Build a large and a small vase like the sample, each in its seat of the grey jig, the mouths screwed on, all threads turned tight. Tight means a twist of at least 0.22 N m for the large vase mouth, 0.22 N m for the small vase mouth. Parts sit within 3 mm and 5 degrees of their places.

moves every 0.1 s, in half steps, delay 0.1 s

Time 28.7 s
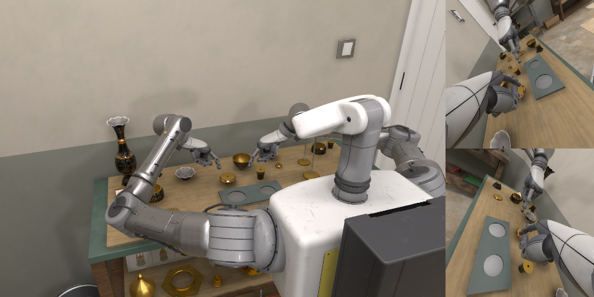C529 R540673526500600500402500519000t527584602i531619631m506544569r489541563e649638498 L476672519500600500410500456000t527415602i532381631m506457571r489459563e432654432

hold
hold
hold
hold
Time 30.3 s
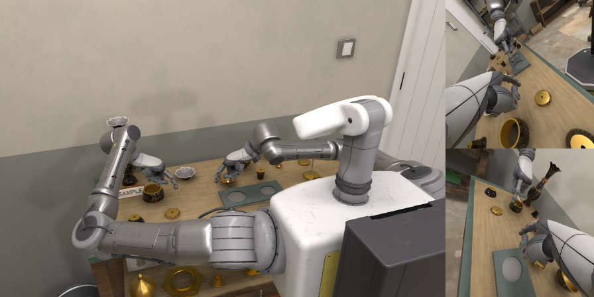C529 R506677502501600500409501542000t527584602i531619631m506544569r489541563e617647502 L434678497501600501404501471000t527415602i532381631m506457571r489459563e418652411

R422498443501516502500 L430528463499510502500
R422502443501514502500 L456540477499508502500
R424508444502514501500 L480542489
R435522452502514501500e420508474 L496528495499502502500
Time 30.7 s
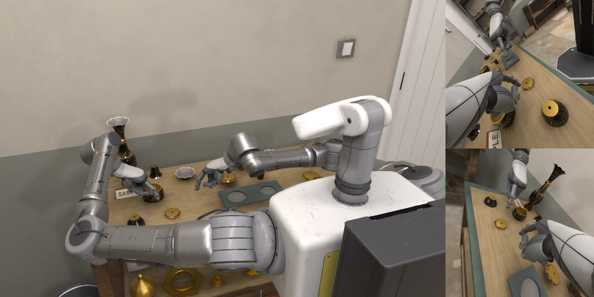C529 R488678489500600500415500552000t527584602i531619631m506544569r489541563e596649499 L421685491501600501403501477000t527415602i532381631m506457571r489459563e417651406

R448532462501512502500
R471538477501510502500
R491540490500506500500
R501524498500504500500 L504496499500500500500
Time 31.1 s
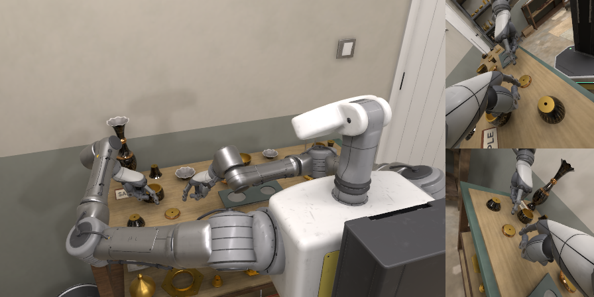C529 R478685483500600500420500560000t527584602i531619631m506544569r489541563e583652494 L420688490500600500403500478000t527415602i532381631m506457571r489459563e417653406

R501508498
L502498499
hold
hold
hold
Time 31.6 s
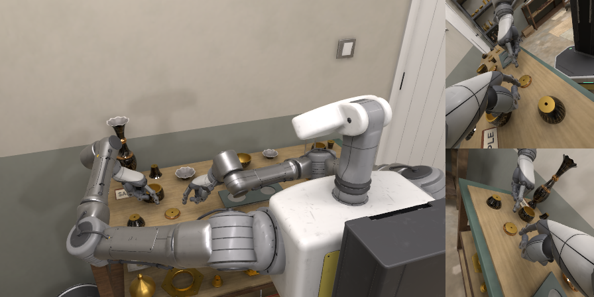C529 R478688483500600500420500560000t527584602i531619631m506544569r489541563e582654493 L420688490500600500403500478000t527415602i532381631m506457571r489459563e417653406

R504496499 L504496499
R504496501 L506496498
hold
R504498499
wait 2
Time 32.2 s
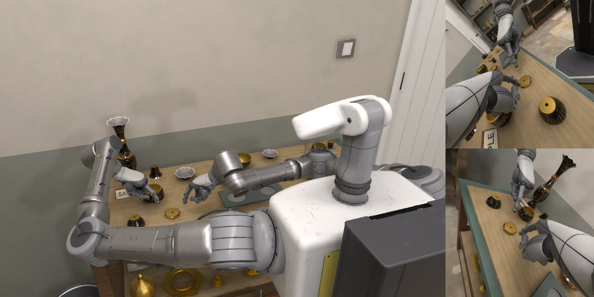C529 R478688483500600500420500560000t527584602i531619631m506544569r489541563e583654493 L421688490500600500403500478000t527415602i532381631m506457571r489459563e417653406

R499516498 L504514499
R497534497 L508532498
R496538499 L508538500
R498534499 L506532500
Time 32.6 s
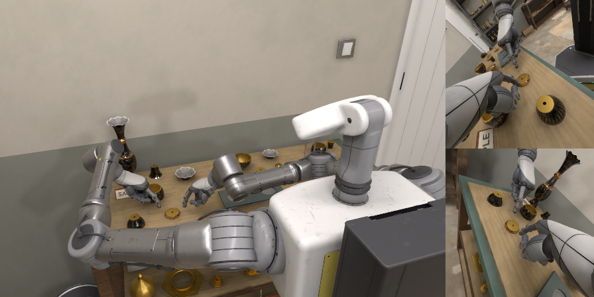C529 R477693483501600500420501560000t527584602i531619631m506544569r489541563e583657492 L421694491500600500403500477000t527415602i532381631m506457571r489459563e418656406

R501526498 L506524498
R502516499 L505516496
R502514499 L503512497
R501512498 L502512499
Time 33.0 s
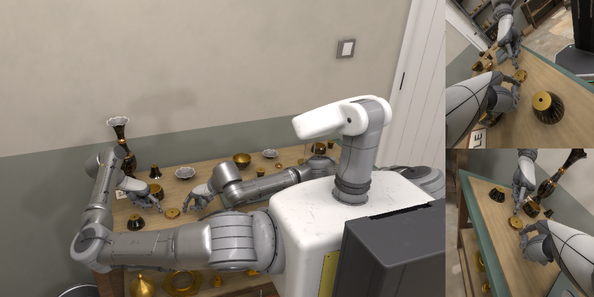C529 R477698483500600500420500560000t527584602i531619631m506544569r489541563e583660491 L422698490500600500403500477000t527415602i532381631m506457571r489459563e419658405

R501506498
hold
hold
Ri501500500 Li499500501
hold
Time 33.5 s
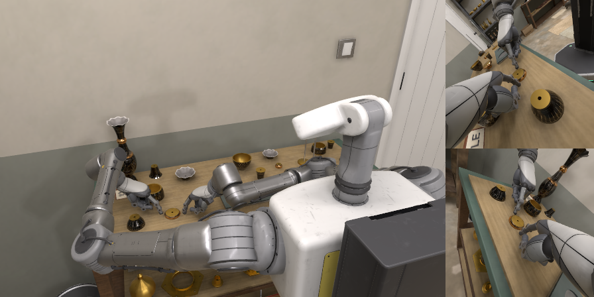C529 R477699483500600500420500560000t527584602i531619631m506544569r489541563e583661490 L422699490500600500403500478000t527415602i532381631m506457571r489459563e419658405

L503500497
L503502497i500500499
L502502499i500499499
L502502499i500500499
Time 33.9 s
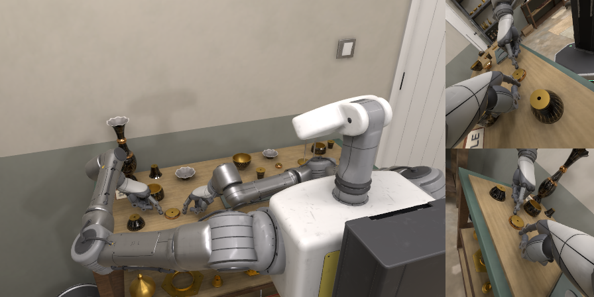C529 R477699483500600500420500561000t527584602i531619631m506544569r489541563e583661490 L422700490500600500403500478000t527415602i531381631m506457571r489459563e419659405

Li500501500
Ri500499499
Li500502501
R498498501 L506496498
R494496500 L510494499
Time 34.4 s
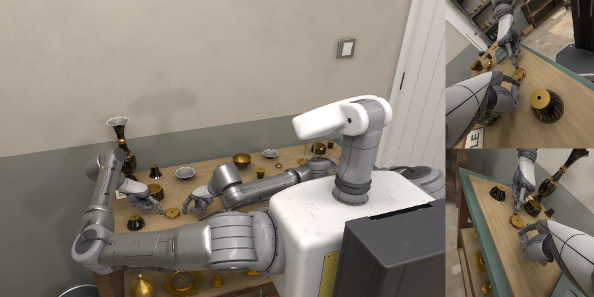C529 R477699483500600500420500560000t527584602i531618630m506544569r489541563e583661490 L422700490501600500403501478000t527415602i531381630m506457571r489459563e419659405

R494496500i500500501 L512496499i500501501
R494498500 L512498499
R493498498i500500501 L512498499
R493498498 L512498499
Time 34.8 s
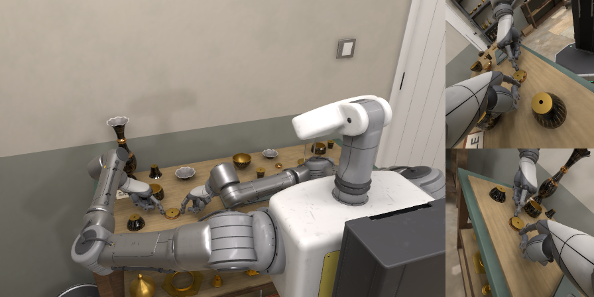C529 R475699483500600500420500560000t527584602i531618631m506544569r489541563e581660490 L424699491500600500403500477000t527415602i531384632m506457571r489459563e419659405

Li501498499
hold
R502498499i501503498 L504498499
R502494499i502504498 L504496499i501494498
R502490499i502505498 L504490499i501493498
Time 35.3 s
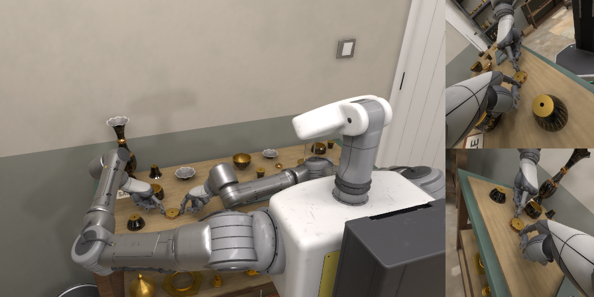C529 R474699483500600500420500561000t527584602i530616632m506544569r489541563e580660490 L425699491500600500403500477000t527415602i531386632m506457571r489459563e419659405

R501486498i502504499e497486505 L504484499
R501484498 L504482499i501493497
R501486498i502506498 L504486499i501493497
R501490498 L504490499
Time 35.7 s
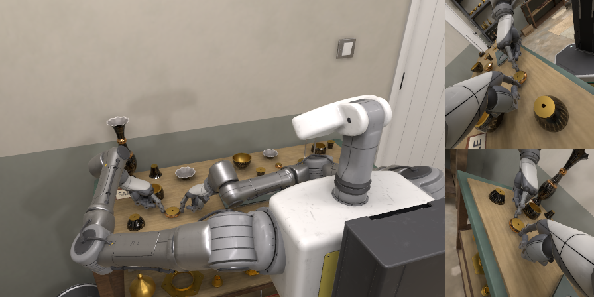C529 R474697483500600500421500561000t527584602i530616632m506544569r489541563e580658490 L425697491500600500403500477000t527415602i531384632m506457571r489459563e418658405

Ri503507497 Li501492497
Li501491496
Ri503507497
R500496500 L506494498i502490496
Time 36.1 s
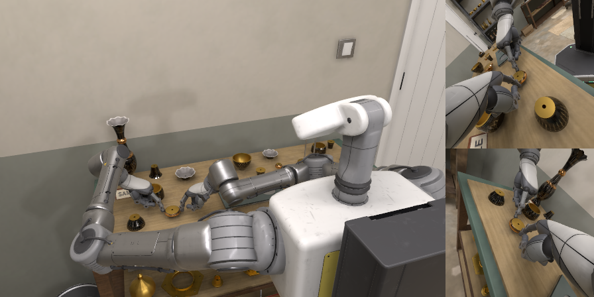C529 R474696483500600500421500561000t527584602i530617632m506544569r489541563e580658491 L425696491500600500403500478000t527415602i531384632m506457571r489459563e418658405

R500488500i504508497 L506486498
R501476498 L506476498
R501466498 L504466501i502489496
R501460498i504508496 L507460502i501489495
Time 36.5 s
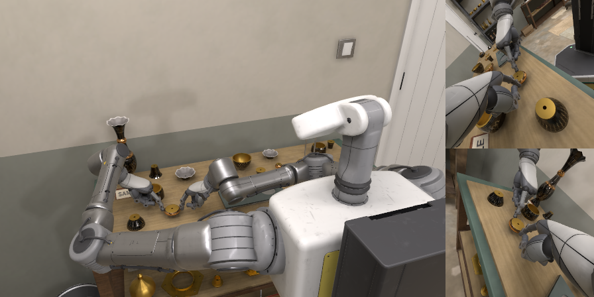C529 R474694483501600500421500561000t527584602i530617632m506544569r489541563e580657491 L425694490499600500403499477000t527415602i531384632m506457571r489459563e418657405

R509458502i505509496 L514456506i501489495
R519462509 L524460510i501489495
R535474521i505509496 L541472522i501488495
R550490532 L557488532
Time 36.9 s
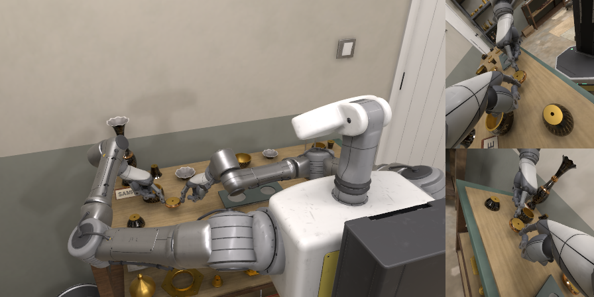C529 R476686484500600500421500561000t527584602i531618632m506544569r489541563e581653493 L426686492499600500403499478000t527415602i531383632m506457571r489459563e418654407

R558496536 L562496537i502487494
R558498536e559498519 L564496538
R555498535i504510495e559496517 L564496536
R557498532e560498515 L564496536
